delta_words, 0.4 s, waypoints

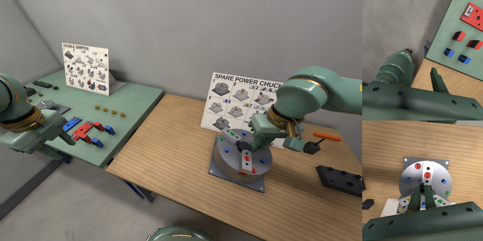R 255 346 216, 0 100 0, -100 0 5, 11. L -373 340 199, 0 100 -1, 18 0 98, 42. Base. Camera 537, 0 72 69, 100 0 0

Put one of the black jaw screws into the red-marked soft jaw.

R left 14 down 4 away 3 ccw 3 close 11 L near 1 B500500500
